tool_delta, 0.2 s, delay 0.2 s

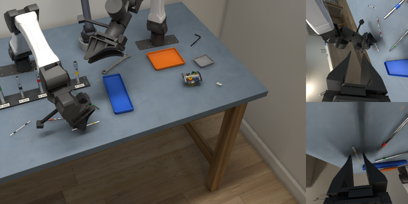R -212 963 825, 49 83 24, -44 0 90, 31. L -183 751 939, -40 56 -72, 28 83 49, 31. Camera 977, 3 71 70, 100 -4 0

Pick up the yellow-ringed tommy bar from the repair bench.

R500500500500500500469 L500500500
